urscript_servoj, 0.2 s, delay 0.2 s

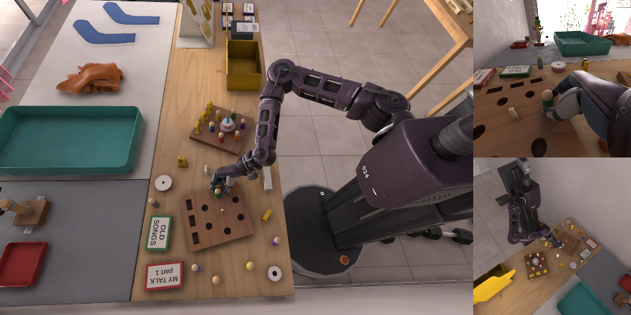R joints 84 45 -111 115 13 -57 149, 550 -77 46, 36 57 -74, 86 -50 4, 10, tips 13 24 104, 13 55 105, 6 38 52, -9 36 47, -18 35 43. Torso joints 549. Camera 554 181 775, -10 -46 -88, -99 14 4
servoj([1.4717, 0.7798, -1.9448, 2.0143, 0.2286, -0.9983, 2.5956])
rq_move(224)
set_thumb([0.013, 0.024, 0.104])
set_index([0.013, 0.055, 0.105])
set_middle([0.006, 0.038, 0.052])
set_ring([-0.009, 0.036, 0.047])
set_little([-0.018, 0.035, 0.043])
set_torso([0.549])

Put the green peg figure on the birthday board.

servoj([1.4900, 0.8148, -1.9451, 2.0460, 0.2424, -0.9958, 2.5798])
rq_move(192)
set_thumb([0.013, 0.017, 0.104])
set_index([0.013, 0.062, 0.105])
set_middle([0.006, 0.038, 0.057])
set_ring([-0.009, 0.035, 0.050])
set_little([-0.018, 0.034, 0.045])
